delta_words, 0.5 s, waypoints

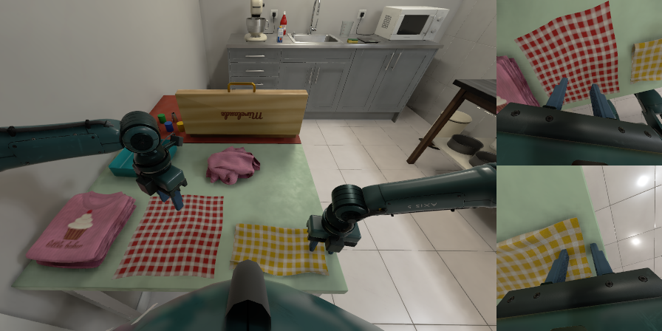R 204 533 235, -1 100 0, 99 1 -15, 40. L -197 404 299, 0 100 1, 86 1 -51, 41. Base. Head 0 43. Camera 1346, 0 68 73, 100 0 0

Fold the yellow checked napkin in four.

R down 2 tipaway 0 close 11 L away 1 tipaway 0 B500500500
